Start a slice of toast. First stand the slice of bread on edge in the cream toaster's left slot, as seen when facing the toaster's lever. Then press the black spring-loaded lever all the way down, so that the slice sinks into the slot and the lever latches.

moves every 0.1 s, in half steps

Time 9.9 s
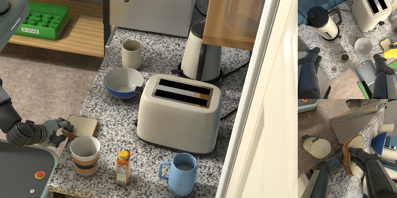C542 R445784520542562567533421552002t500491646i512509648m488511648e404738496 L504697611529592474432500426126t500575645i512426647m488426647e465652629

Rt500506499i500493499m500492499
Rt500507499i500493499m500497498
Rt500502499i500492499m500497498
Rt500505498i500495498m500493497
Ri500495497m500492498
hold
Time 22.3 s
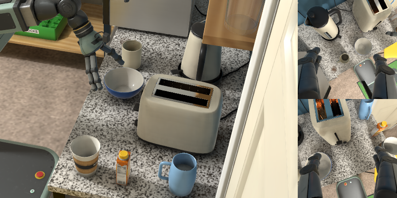C542 R481730535550583475454500411126t500425645i512574647m488575647e426685552 L505697611529592474432500426126t500575645i512426647m488426647e465652629

hold
hold
hold
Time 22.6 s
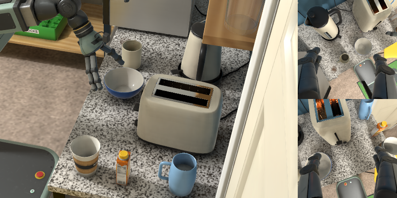C542 R481730535550583475454500411126t500425645i512574647m488575647e426685552 L505697611529592474432500426126t500575645i512426647m488426647e465652629

done
